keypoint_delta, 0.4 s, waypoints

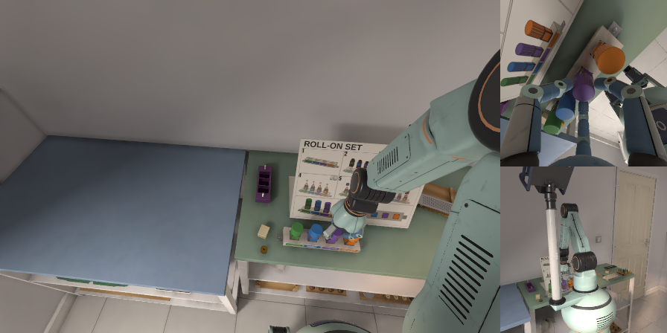R 270 662 269, 0 100 -1, 0 -1 -100, 38, tips 0 -27 146, 24 13 147, -23 13 147. Base. Camera 1562, 0 78 62, 100 0 0

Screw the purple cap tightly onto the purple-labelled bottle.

R499496500465499493539499508t500499500i501501500m499501500 B499499500
